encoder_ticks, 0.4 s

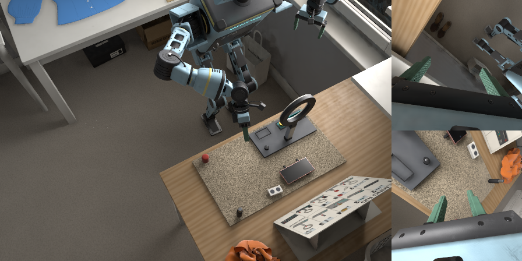R joints 147 44 -122 103 -106 61 -1, 627 -271 929, 52 -10 -85, 76 -40 51, 46. L joints 141 59 -78 132 -62 104 -162, 343 239 1041, 0 0 -100, -86 -50 0, 110. Torso joints 354. Base. Camera 1229 -757 2267, -47 20 -86, 47 88 -5
3720,2548,659,3217,843,2747,2036,46,3658,2719,1161,3553,1347,3230,207,110,354,0,0,2048

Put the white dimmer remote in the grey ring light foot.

3714,2554,664,3190,886,2746,1970,46,3657,2718,1161,3553,1347,3230,207,110,354,0,0,2048
